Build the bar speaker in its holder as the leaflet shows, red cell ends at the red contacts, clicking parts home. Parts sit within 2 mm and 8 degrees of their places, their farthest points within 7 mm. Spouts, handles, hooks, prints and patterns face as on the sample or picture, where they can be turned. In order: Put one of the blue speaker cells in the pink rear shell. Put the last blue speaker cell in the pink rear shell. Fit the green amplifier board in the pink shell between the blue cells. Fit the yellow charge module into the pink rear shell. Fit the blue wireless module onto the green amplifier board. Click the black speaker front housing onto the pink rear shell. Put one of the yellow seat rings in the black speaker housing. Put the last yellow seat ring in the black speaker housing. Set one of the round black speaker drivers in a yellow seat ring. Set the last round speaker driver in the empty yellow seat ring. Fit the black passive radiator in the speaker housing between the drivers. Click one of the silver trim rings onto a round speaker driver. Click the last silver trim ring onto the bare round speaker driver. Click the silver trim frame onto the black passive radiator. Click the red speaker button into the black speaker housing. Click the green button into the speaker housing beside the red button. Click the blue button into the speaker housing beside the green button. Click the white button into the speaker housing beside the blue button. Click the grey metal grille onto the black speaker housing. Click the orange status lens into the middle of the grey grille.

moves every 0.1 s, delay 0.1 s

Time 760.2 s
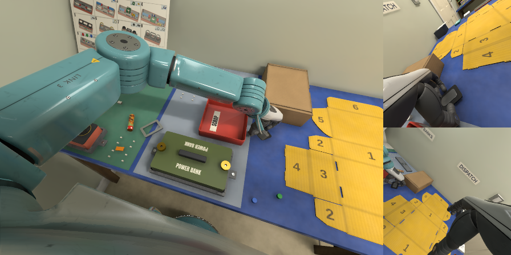C557 R625540250500600500530500595096t515488623i521606624m504606625e627550186 L559618321502600497408501460020t517478607i517430608m506456570e466549317 E518557

Lm500500497
hold
L500500500m500500497
L500499500
L500497500
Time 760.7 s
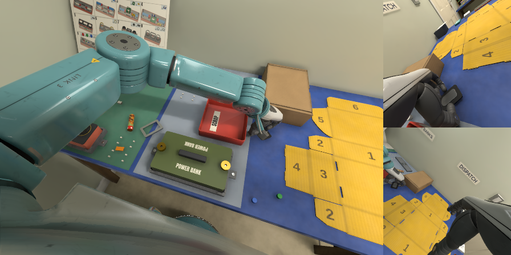C557 R625540250500600500530500595096t515488623i521606624m504606625e627550186 L559618321502600497408501460020t517478607i517430608m506456566e466549318 E518557

L500495500m500499498
L500494500
L500493500
L500493500
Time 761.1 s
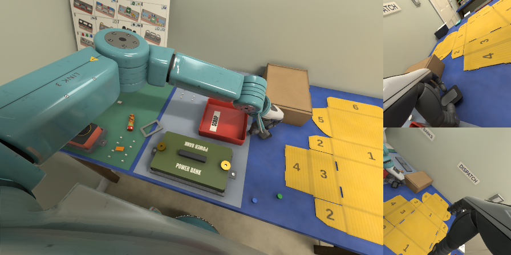C557 R625540250500600500530500595096t515488623i521606624m504606625e627550186 L559616321502600497408501460020t517478607i517430608m506456563e466548318 E518557

L500495500
hold
hold
hold
